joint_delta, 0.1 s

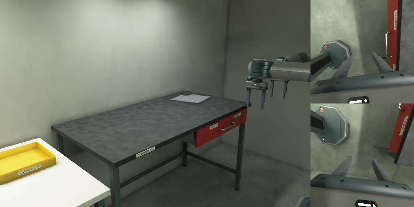R joints 97 42 -99 114 -87 84 -19, 554 -198 962, 0 0 -100, 100 0 0, 80. L joints 97 42 -99 113 93 -84 -20, 557 196 962, 0 0 -100, 100 -1 0, 80. Torso joints 705. Base. Camera -104 1774 1432, 69 -67 -27, -70 -71 -2

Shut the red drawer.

done
